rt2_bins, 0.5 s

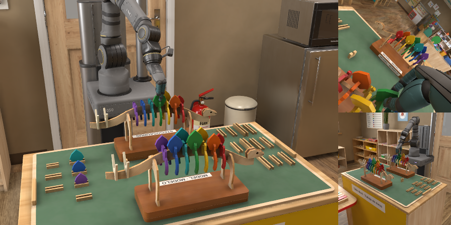R 440 87 216, -9 1 -100, 99 -5 -9, 0, tips 13 30 105, 13 48 106, 5 37 57. Base. Camera 1560 -263 653, -87 30 -39, 32 95 0

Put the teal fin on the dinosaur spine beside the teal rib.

0 128 127 153 128 128 128 232 128 125 128 127 132 128 128 128 130 128 128 128
